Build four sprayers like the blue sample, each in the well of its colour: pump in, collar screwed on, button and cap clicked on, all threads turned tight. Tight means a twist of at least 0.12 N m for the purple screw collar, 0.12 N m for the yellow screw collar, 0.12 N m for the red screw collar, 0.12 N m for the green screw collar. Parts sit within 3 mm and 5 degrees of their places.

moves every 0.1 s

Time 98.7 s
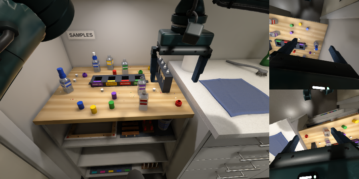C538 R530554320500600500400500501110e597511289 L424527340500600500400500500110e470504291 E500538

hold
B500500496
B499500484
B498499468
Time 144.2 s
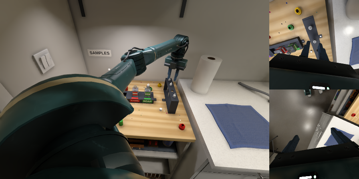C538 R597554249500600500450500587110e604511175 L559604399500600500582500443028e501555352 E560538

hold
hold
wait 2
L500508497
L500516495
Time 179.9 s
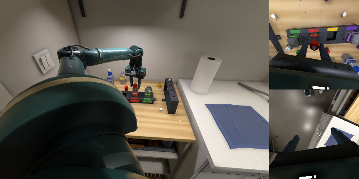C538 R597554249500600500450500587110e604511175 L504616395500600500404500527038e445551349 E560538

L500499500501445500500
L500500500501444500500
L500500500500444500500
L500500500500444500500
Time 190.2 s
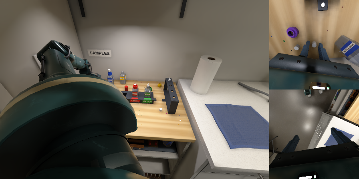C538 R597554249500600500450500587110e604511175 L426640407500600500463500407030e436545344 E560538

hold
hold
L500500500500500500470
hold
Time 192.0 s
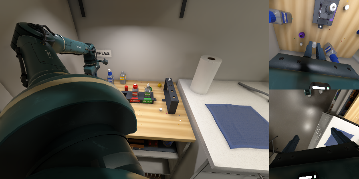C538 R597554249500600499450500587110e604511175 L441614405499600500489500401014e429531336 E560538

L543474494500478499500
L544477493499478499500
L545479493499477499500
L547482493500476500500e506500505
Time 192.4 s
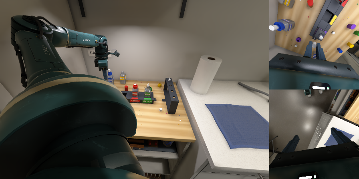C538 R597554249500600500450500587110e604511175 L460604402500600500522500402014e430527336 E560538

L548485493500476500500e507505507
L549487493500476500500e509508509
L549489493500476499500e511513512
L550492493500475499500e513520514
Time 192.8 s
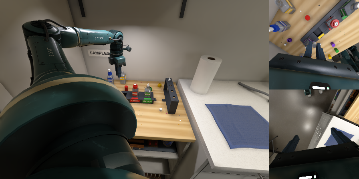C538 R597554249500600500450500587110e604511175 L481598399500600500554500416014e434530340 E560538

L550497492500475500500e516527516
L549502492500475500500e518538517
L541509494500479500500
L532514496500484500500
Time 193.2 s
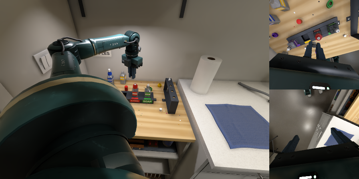C538 R597554249500600500450500587110e604511175 L500600396500600500578500438014e441545347 E560538

L519515497500490500500
L508512499
L502507499
L500503500
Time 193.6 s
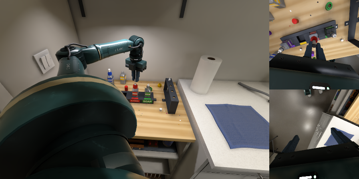C538 R597554249500600500450500587110e604511175 L504604395500600500582500443014e445550349 E560538

L500501500500499500500
hold
L500500500500500500500
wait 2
L499503499
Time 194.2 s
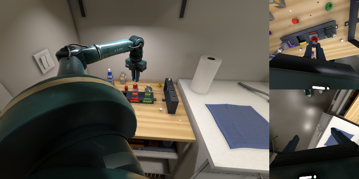C538 R597554249500600500450500587110e604511175 L504604395500600500582500443014e445550349 E560538

L498506498
L498508498
L499508499
L500507500
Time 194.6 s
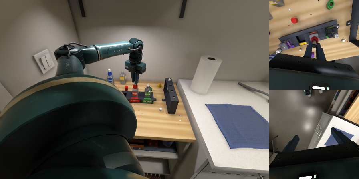C538 R597554249500600500450500587110e604511175 L503607394500600500582500443014e444549348 E560538

L501505500
L500504500
hold
hold
L500506500
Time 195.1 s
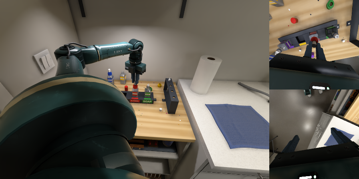C538 R597554249500600500450500587110e604511175 L503608395500600500582500443014e444549348 E560538

L500509500
L500511500
L500513500
L500516500
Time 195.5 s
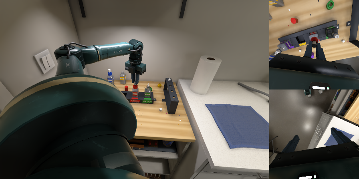C538 R597554249500600500450500587110e604511176 L503608395500600501582500443014e444549349 E560538

L500518500
hold
hold
hold
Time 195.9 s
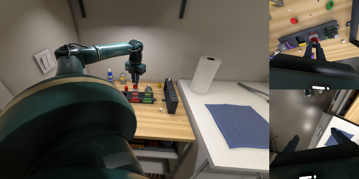C538 R597554249500600500450500587110e604511176 L503608395501600501582500443014e444550349 E560538

L499509500
L499502500499500501513
L500500500
hold
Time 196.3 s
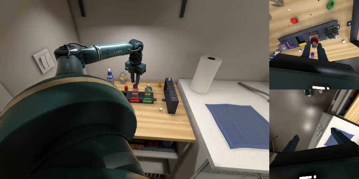C538 R597554249500600499450500587110e604511175 L503608394500600500582500443027e444549348 E560538

hold
L500497500
L500489500
L498480503
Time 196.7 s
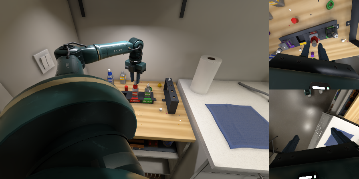C538 R597554249500600500450500587110e604511175 L503605394500600500582500443027e444549348 E560538

L491481514
L483491526500500500511
L478510534
L477526535
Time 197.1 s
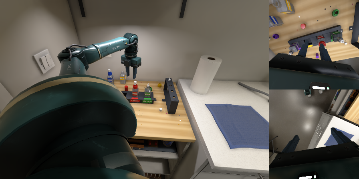C538 R597554249500600500450500587110e604511175 L496605406500600500582500443038e446552349 E560538

L479537533
L481540530
L485539523
L489535517
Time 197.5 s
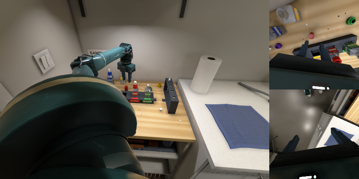C538 R597554249500600500450500587110e604511175 L489621417500600500582500443038e453561351 E560538

L493526510
L497517505
L499508502500500500500
hold
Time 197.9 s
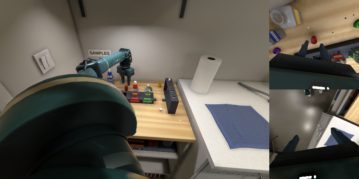C538 R597554249500600500450500587110e604511175 L487627419500600500582500443038e457565351 E560538

hold
hold
hold
L500509501
L500519501
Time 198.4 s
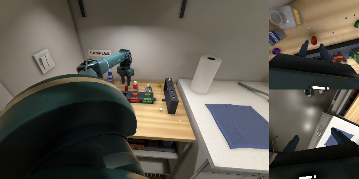C538 R597554249500600500450500587110e604511175 L487629420500600500582500443038e457565351 E560538

L500523501
L500522500
L500516500
L500511500
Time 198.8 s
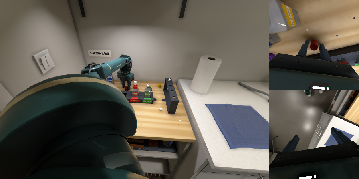C538 R597554249500600500450500587110e604511175 L487637420500600500582500443038e460569351 E560538

L500505500
L500502500
hold
L500500500500500500481
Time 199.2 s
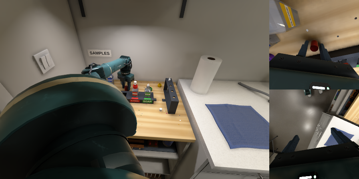C538 R597554249500600500450500587110e604511175 L487638420500600500582500443038e461569351 E560538

hold
hold
hold
hold
hold
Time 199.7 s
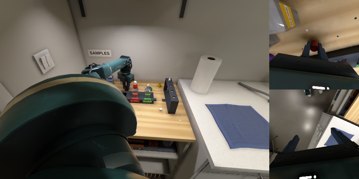C538 R597554249500600500450500587110e604511175 L487638420500600500582500443024e461569351 E560538

L500490500
L500479499
L502468497
L505463492
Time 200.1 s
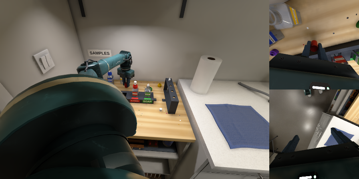C538 R597554249500600500450500587110e604511175 L488628419500600500582500443024e457566351 E560538

L509459487
L511459482
L514461479500500500500
L516464475
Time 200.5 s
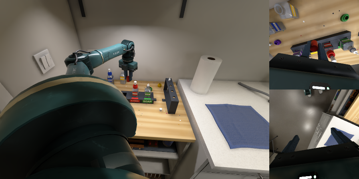C538 R597554249500600500450500587110e604511175 L493611411500600501582501443024e449557350 E560538

L518467472
L519471471
L519479472
L517487475
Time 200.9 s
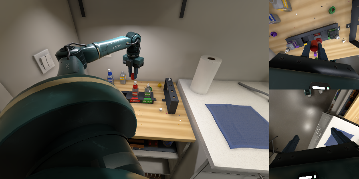C538 R597554249500600500450500587110e604511175 L501600398500600501582501443024e445550349 E560538

L511497483
L506504491
L502506497
hold
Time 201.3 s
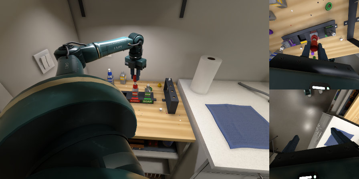C538 R597554249500600500450500587110e604511175 L503601395500600500582500443024e444549348 E560538

hold
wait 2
L501502500
L501506500
L501512500
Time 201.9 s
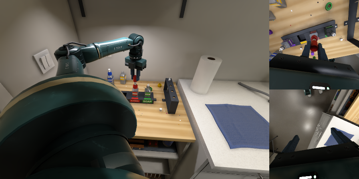C538 R597554249500600500450500587110e604511175 L503602395500600500582500443024e444549348 E560538

L500516500
L500517500
L500515500
L500510501
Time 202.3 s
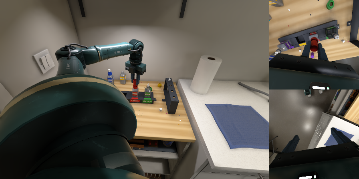C538 R597554249500600500450500587110e604511175 L504609395500600500582500443024e444550348 E560538

L500506501
L500503500
hold
hold
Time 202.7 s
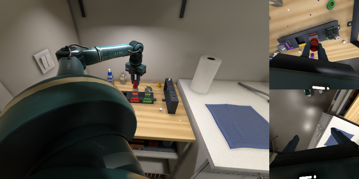C538 R597554249500600500450500587110e604511175 L504610395500600500582500443024e444551349 E560538

L500506500
L500507500
hold
L500508500
hold
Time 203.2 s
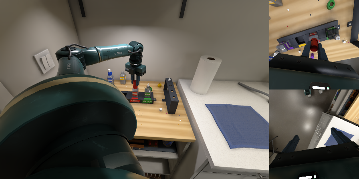C538 R597554249500600500450500587110e604511176 L504610395500600500582500443024e444551349 E560538

hold
L500504500
L500501500500501501512
L500500500
hold
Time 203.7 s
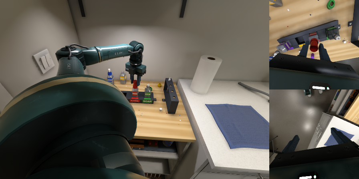C538 R597554249500600499450500587110e604511175 L503610395500600500582500443036e444551348 E560538

hold
L500498500
L500494500
L500487500
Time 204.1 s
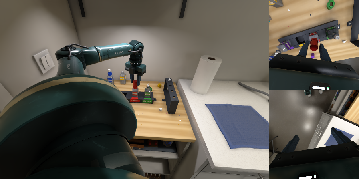C538 R597554249500600500450500587110e604511175 L503609395499600500582501443036e444550348 E560538

L500480500
L500476500
L500479500
L500483500
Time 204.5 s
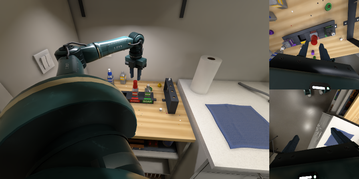C538 R597554249500600500450500587110e604511175 L504600395500600501582501443036e444549348 E560538

L500491500
hold
hold
B501501500
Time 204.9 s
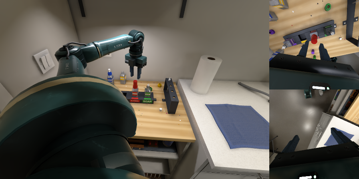C538 R597554249500600500450500587110e604511175 L503598395499600500582501443036e445550348 E560538

B509505500
B522512500
B533519500
B538522499
